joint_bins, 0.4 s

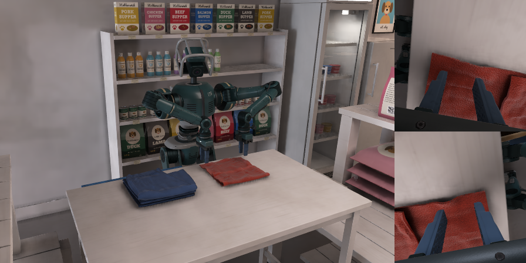R joints 112 31 -122 117 -82 63 -10, 383 -112 960, 1 0 -100, -100 1 -1, 40. L joints 110 36 -120 117 -85 67 -14, 393 135 960, 3 0 -100, 100 -1 3, 38. Torso joints 429. Base. Camera 1918 -964 1723, -84 44 -33, 46 89 1

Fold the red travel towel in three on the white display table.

127 130 127 140 125 126 138 84 130 130 124 141 126 125 138 87 129 128 128 128
